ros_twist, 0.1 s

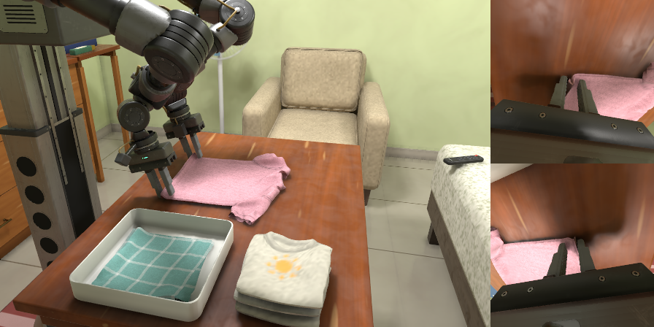R 296 -119 22, 29 0 -96, -96 0 -29, 20. L 297 110 22, 29 0 -96, 96 0 29, 20. Camera 677 -901 510, -19 88 -44, 98 21 0

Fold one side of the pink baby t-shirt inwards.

right_twist: {linear: {x: -0.007, y: -0.003, z: 0.003}, angular: {x: 0.00, y: 0.00, z: 0.00}}
right_gripper: {position: 0.034}
left_twist: {linear: {x: -0.007, y: -0.003, z: 0.002}, angular: {x: 0.00, y: 0.00, z: 0.00}}
left_gripper: {position: 0.034}
